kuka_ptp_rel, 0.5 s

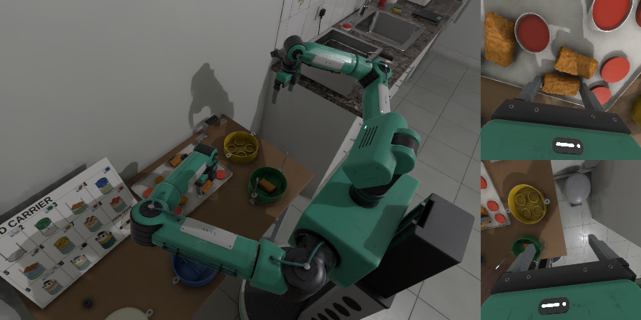R joints 114 61 -92 106 -73 105 -132, 524 -339 310, 0 0 -100, 0 -100 0, 110. L joints 93 26 -108 98 -90 73 -98, 574 76 25, 0 1 -100, 18 -98 -1, 80. Torso joints 572. Base. Camera 93 538 1034, 36 -52 -78, -76 -65 8

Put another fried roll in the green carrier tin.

L: PTP_REL {A1 -0.09, A2 0.28, A3 0.13, A4 0.12, A5 0.09, A6 -0.22, A7 -0.18}
L: GRIP(70.8)
